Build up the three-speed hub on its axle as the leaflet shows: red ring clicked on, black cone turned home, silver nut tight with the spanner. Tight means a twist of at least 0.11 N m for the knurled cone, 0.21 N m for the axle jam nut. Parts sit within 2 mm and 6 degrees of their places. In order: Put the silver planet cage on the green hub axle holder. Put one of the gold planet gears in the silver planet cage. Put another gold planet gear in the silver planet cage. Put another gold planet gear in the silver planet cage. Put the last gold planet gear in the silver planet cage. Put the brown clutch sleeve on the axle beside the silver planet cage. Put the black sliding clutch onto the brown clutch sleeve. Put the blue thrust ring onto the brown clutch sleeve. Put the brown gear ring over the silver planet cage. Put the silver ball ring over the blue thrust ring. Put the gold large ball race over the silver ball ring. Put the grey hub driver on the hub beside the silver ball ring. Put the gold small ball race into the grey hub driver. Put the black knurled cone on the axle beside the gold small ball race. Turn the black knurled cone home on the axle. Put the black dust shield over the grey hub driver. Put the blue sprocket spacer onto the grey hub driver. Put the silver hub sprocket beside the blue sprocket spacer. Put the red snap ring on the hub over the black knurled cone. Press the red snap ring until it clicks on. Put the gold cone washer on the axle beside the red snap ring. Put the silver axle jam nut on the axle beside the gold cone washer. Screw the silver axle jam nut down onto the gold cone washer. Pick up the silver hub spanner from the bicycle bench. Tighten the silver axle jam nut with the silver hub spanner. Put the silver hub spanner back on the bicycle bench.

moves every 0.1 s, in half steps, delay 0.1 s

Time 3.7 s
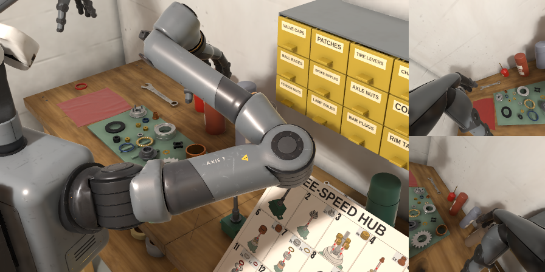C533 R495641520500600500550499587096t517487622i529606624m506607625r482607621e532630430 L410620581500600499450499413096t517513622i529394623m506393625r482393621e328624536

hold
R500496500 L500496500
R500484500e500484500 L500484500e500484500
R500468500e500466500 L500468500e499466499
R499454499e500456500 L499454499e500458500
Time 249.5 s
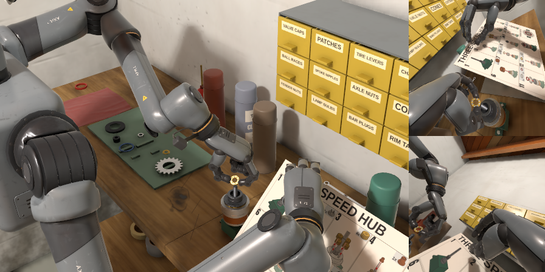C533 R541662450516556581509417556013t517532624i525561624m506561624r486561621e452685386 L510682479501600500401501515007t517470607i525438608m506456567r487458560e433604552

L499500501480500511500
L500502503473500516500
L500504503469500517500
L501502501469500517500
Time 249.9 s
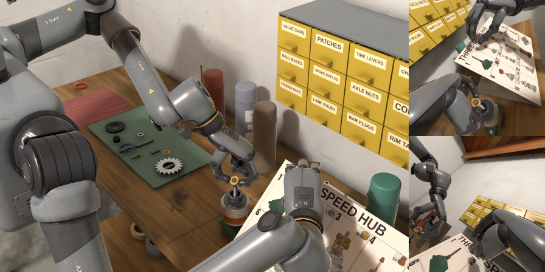C533 R541661450516556581509417555013t517532624i525561624m506561624r486561621e452685386 L510683479491598485401493515007t517470607i525438608m506456567r487458560e431605554

L501502501469500517500
L501504501468500516500
L501504501468500516500
L500506503469500517500
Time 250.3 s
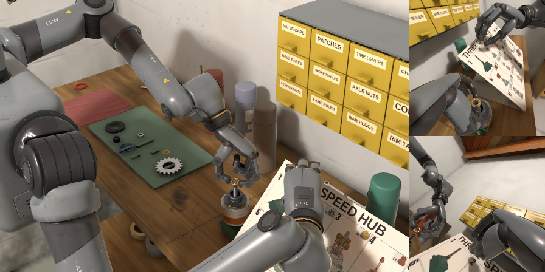C533 R541661450516556581509417555013t517532624i525561624m506561624r486561621e452685386 L510684478479590462403485518007t517470607i525438608m506456567r487458560e429608557

L499506501472500517500
L499506499475500514500
L500504500479500510500
L500502500489500506500
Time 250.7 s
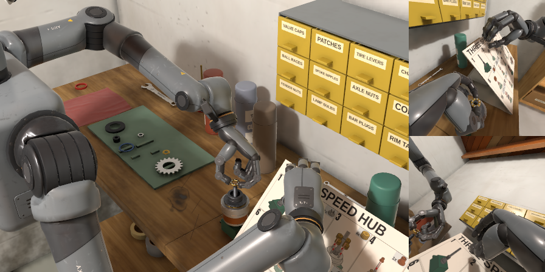C533 R541662450516556581509417556013t517532624i525561624m506561624r486561621e452685386 L509684478469577444405478522007t517470607i525438608m506456567r487458560e428617558

hold
L500500500
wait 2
L497506500
L497510500
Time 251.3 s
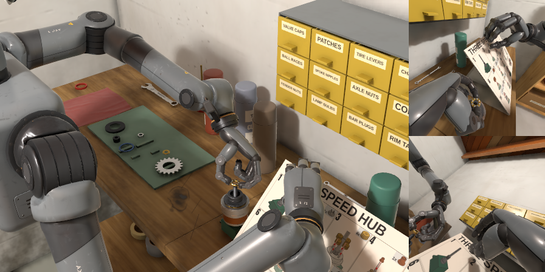C533 R541662450516556581509417556013t517532624i525561624m506561624r486561621e452685386 L510684478468575442405477523007t517470607i525438608m506456567r487458560e428620558

L499508499
hold
hold
hold
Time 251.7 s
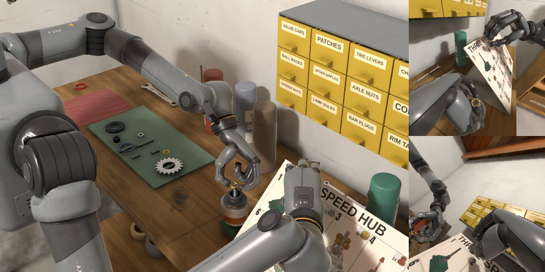C533 R541661450516556581509417556013t517532624i525561624m506561624r486561621e452685386 L509686478468575442405477523007t517470607i525438608m506456567r487458560e428621558

hold
hold
L501500499
hold
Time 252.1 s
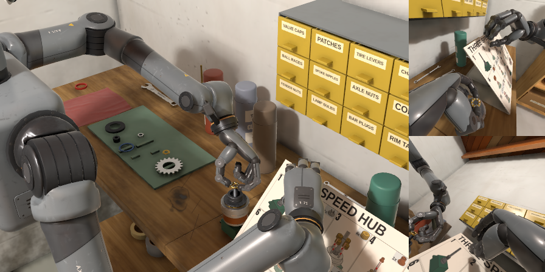C533 R541661450516556581509417556013t517532624i525561624m506561624r486561621e452685386 L509686478468575442405477523007t517470607i525438608m506456567r487458560e428621558

hold
hold
L500502500
hold
L499502501
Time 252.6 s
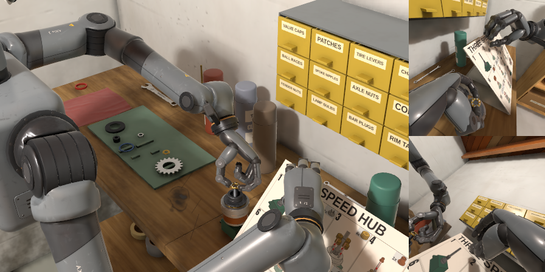C533 R541661450516556581509417556013t517532624i525561624m506561624r486561621e452685386 L510686477468575442405477523007t517470607i525438608m506456567r487458560e428621558

L499502501
L500504500
hold
L500502500
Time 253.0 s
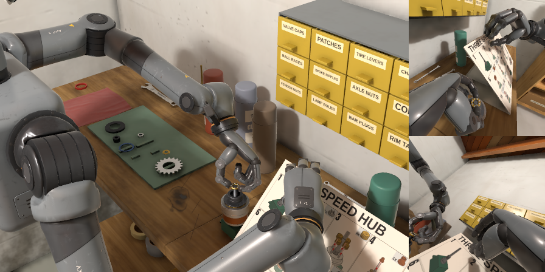C533 R541661450516556581509417556013t517532624i525561624m506561624r486561621e452685386 L509687477468575442405477523007t517470607i525438608m506456567r487458560e428621558

L500502500
hold
hold
hold
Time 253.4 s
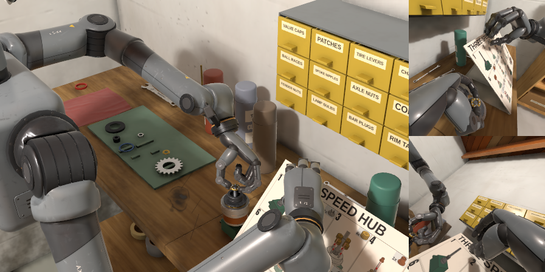C533 R541662450516556581509417556013t517532624i525561624m506561624r486561621e452685386 L510687477468575442405477523007t517470607i525438608m506456567r487458560e428622558

hold
L500504500e501496499
L500508500e503496497
L500508500
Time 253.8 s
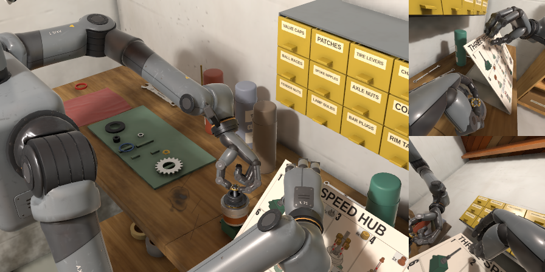C533 R541661450516556581509417556013t517532624i525561624m506561624r486561621e452684386 L510688477468575442405477523007t517470607i525438608m506456567r487458560e428621558

L499508501
hold
L500502500
hold
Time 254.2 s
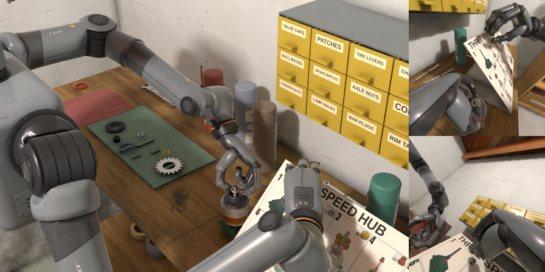C533 R541662450516556581509417556013t517532624i525561624m506561624r486561621e452684386 L510689477468575442405477523007t517470607i525438608m506456567r487458560e428622558

hold
Li500502500
Lt500499500i500501500
Lt500501500i500499500
Lt500502500
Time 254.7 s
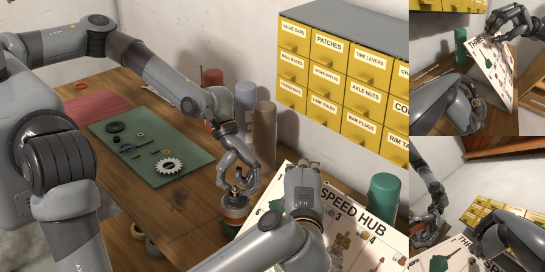C533 R541662450516556581509417556013t517532624i525561624m506561624r486561621e452684386 L510689477468575442405477523007t517470607i525437609m506456567r487458560e429622557

Lt500503500i500498499
Lt500503501i500497500
Lt500502500
Lt500502500i500497500m500500503r500501503
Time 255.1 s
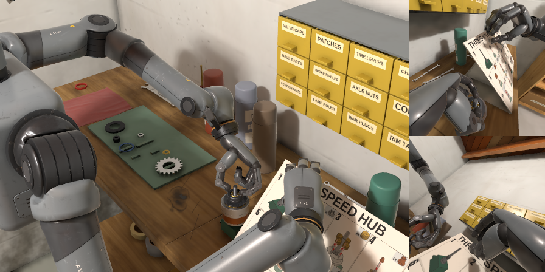C533 R541662450516556581509417556013t517532624i525561624m506561624r486561621e452684386 L510689477468575442405477523011t517473607i526435608m506456567r487458560e429622557

Lm500500505r500501505
Li500499500m500500506
Lt501501500r500501504
Lm500500503
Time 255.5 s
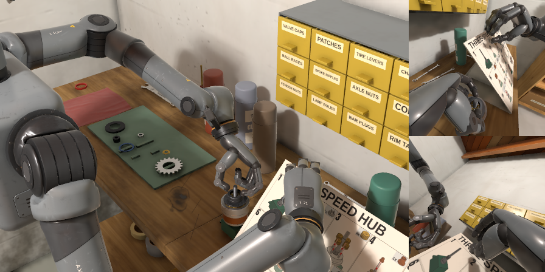C533 R541661450516556581509417556013t517532624i525561624m506561624r486561621e452684386 L510689477468575442405477523014t517474607i526433608m506456572r487459564e429622557

hold
hold
L499482501
L499466501501500499500
L497466500510500496500
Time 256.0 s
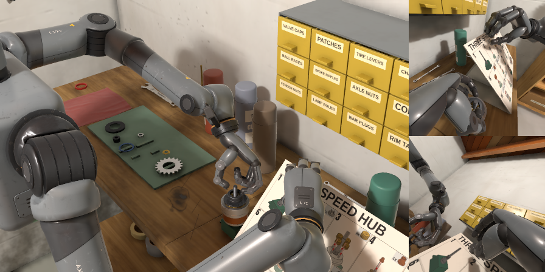C533 R541662450516556581509417556013t517532624i525561624m506561624r486561621e452684386 L510687478468575442405477523014t518475607i526433609m506456575r487460566e428621558

L497474497517500491500
L499478499524500487500
L497480500528500486500
L497480500530500484500e504436487
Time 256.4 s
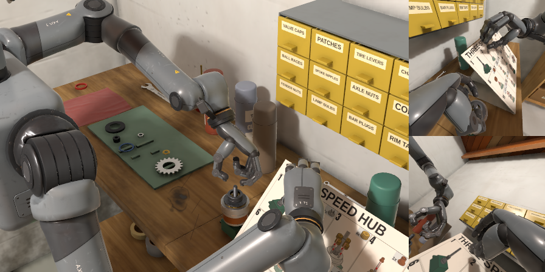C533 R541662450516556581509417555013t517532624i525561624m506561624r486561621e452684386 L509681478474585454404481520014t518475607i526433609m506456575r487460566e428612558

L497480500530500484500
L496480499530500484500
L496482499530500484500
L497482500530500484500
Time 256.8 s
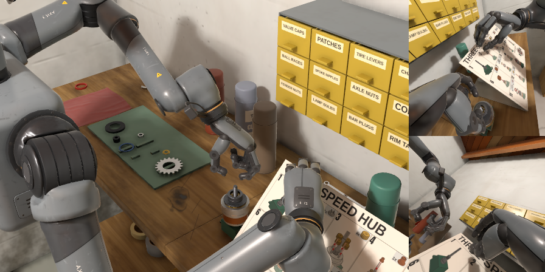C533 R541661450516556581509417555013t517532624i525561624m506561624r486561621e452684386 L509677479485596474402489516014t518475607i526433609m506456575r487460566e429600555

L497482500528500483500
L497484500528500483500
L497486500525500486500e507474482
L499490499516500493500e506482486
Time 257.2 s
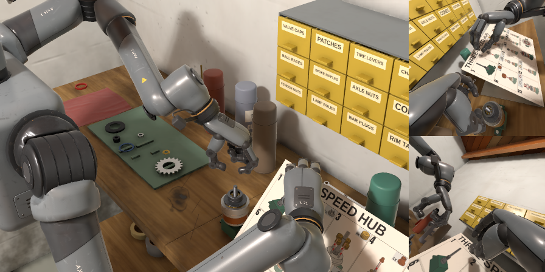C533 R541661450516556581509417556013t517532624i525561624m506561624r486561621e452684386 L509674480498600495401499515014t518475607i526433609m506456575r487460566e430595553

L499496499506500497500e503496494
hold
hold
hold
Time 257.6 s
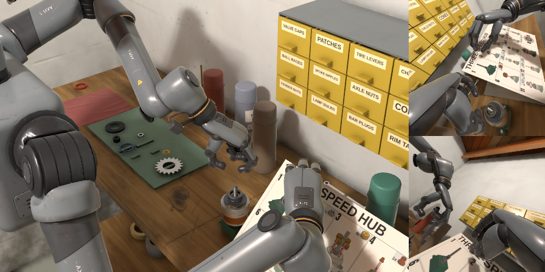C533 R541662450516556581509417555013t517532624i525561624m506561624r486561621e452685386 L509673480501600500401501515014t518475607i526433609m506456575r487460566e431593551

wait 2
Lt500502504i500496506m500500504
Lt499512512i501484514m500495522
Lt499525515i502470515m500472542
Lt500530511i503470509m500447544
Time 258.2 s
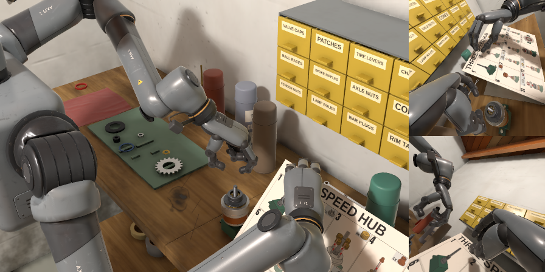C533 R541661450516556581509417556013t517532624i525561624m506561624r486561621e452684386 L509673480501600500401501515020t517478612i526427616m506457581r487460566e431593551

Lt500527504i502478501m500444528
Lm500461509
Lm500482500
Lm500493499
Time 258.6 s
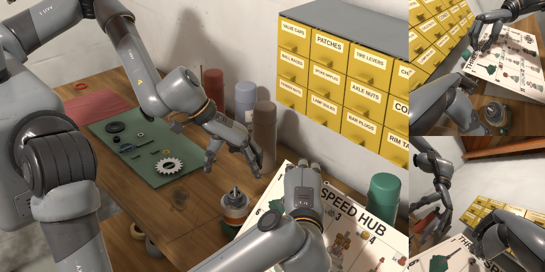C533 R541661450516556581509417556013t517532624i525561624m506561624r486561621e452684386 L509673480501600500401501515096t517510622i529395624m506400626r487460566e431593551

Li500499500
hold
hold
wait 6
L482500518500502500500t500496502i500501501m500501500
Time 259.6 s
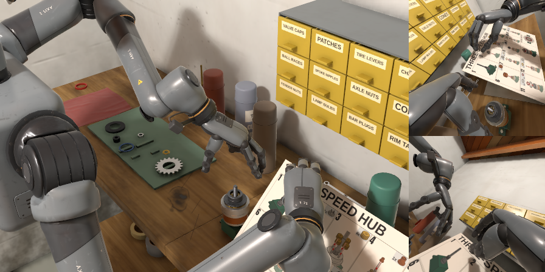C533 R541661450516556581509417556013t517532624i525561624m506561624r486561621e452685386 L509673480501600500401501515096t517512622i529395624m506393625r487460566e431593551

L463500540t500486502i499507501m500507500
L446502560500502500500t500482502i499512501m500512500
L434504572500504500500i499513500m500512500e428492558
L428508578t500490500i499511500m500512500e418488554
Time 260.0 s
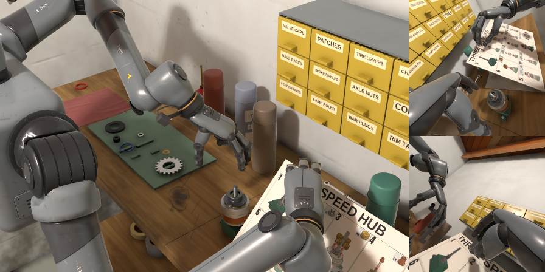C533 R541662450516556581509417555013t517532624i525561624m506561624r486561621e452684386 L501673490501600500401501516078t517498624i528405625m506402625r487460566e423593558

L428512578500504503500t500489500i499511500m500512500e412496551
L431516575500504503500t500486500i499512500m500512500e408504547
L432520577501504501500t500487500i499511500m500512500e407508540
L431522578501504501500t500490500i499511500m500512500e401504531
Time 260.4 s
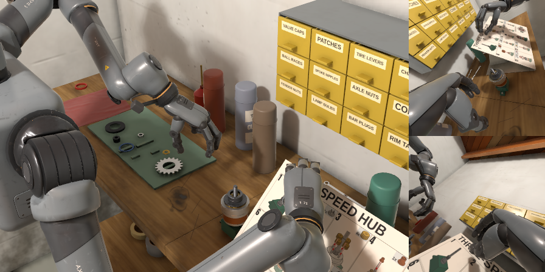C533 R541662450516556581509417555013t517532624i525561624m506561624r486561621e452684386 L486676507501600500402501519050t517484624i527419625m506416625r487460566e404592570

L431522578t500493500i499511500m500512500e402504521
L431522575499504501500t500498500i499506500m500507500e398504514
L431524575t500497500i500504500m500505500e400502505
L432524577501504501500t500498499i500502499m500501499
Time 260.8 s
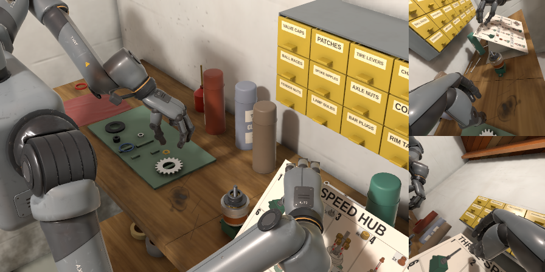C533 R541661450516556581509417555013t517532624i525561624m506561624r486561621e452684386 L471681524501600500402501522031t517477624i526430625m506428625r487460566e382594576

L432522577501504501500t501493498i500505499m500503499r500500498
L434522575t500499500i500501500m500502500r500500501
L432522577500502500500r500500501
L432522577500504500500e419504473
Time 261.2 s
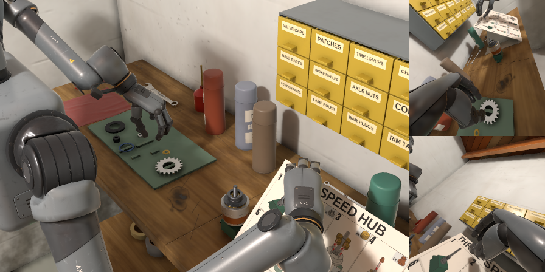C533 R541661450516556581509417555013t517532624i525561624m506561624r486561621e452684386 L456686541501600500403501524024t517473623i525433624m506431624r487460566e360594575

L432522577501504501500i500499500e426510472
L434524578501504501500e438510472
L432524579501504501500e445506470
L431522578500504503500
